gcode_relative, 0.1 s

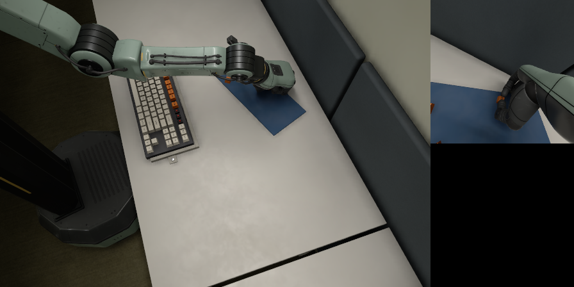R 751 -302 813, 2 17 -99, 98 -22 -2, 2, tips 22 41 129, 24 70 131, 8 53 78, -13 50 70. Camera 370 -762 1620, 16 41 -90, 89 -46 -5

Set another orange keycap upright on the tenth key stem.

G91 G1 X0.0 Y0.0 Z-1.2 A0.0 B0.0 C0.7 S0.0
